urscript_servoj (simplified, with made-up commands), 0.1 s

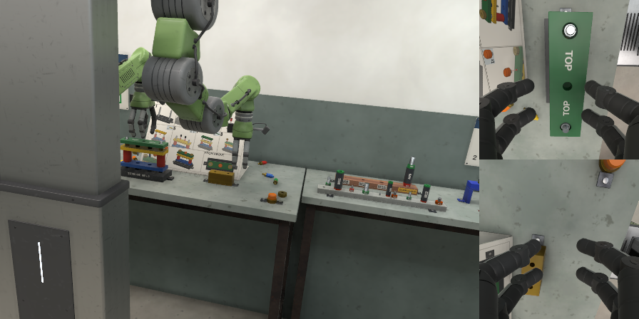R joints 10 -15 59 60 133 131 -67, 480 -267 105, 0 1 -100, -99 -17 0, 38, tips 19 -27 147, 18 27 146, -18 27 146, -18 -28 146. L joints -12 -4 48 72 112 157 124, 493 105 165, 0 0 -100, -100 1 0, 54, tips 18 35 146, 18 -35 146, -18 -35 146, -18 35 146. Torso joints 791. Base. Camera -742 -507 499, 94 19 -30, 22 -97 7
right: servoj([0.1751, -0.2612, 1.0323, 1.0420, 2.3203, 2.2813, -1.1717])
right: rq_move(178)
right: set_thumb([0.019, -0.027, 0.147])
right: set_index([0.018, 0.027, 0.146])
right: set_middle([-0.018, 0.027, 0.146])
right: set_ring([-0.018, -0.028, 0.146])
left: servoj([-0.2171, -0.0686, 0.8413, 1.2570, 1.9582, 2.7420, 2.1609])
left: rq_move(146)
left: set_thumb([0.018, 0.035, 0.146])
left: set_index([0.018, -0.035, 0.146])
left: set_middle([-0.018, -0.035, 0.146])
left: set_ring([-0.018, 0.035, 0.146])
set_torso([0.791])
set_base([0.000, 0.000, 0.0000])

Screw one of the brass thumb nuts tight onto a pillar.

right: servoj([0.2699, -0.1787, 0.9347, 1.0476, 2.3258, 2.2620, -0.8619])
left: servoj([-0.1018, -0.0099, 0.8903, 1.1535, 1.9413, 2.7585, 2.0306])
left: rq_move(141)
left: set_thumb([0.018, 0.036, 0.146])
left: set_index([0.018, -0.036, 0.146])
left: set_middle([-0.018, -0.036, 0.146])
left: set_ring([-0.018, 0.036, 0.146])
set_base([0.000, 0.000, -0.0002])
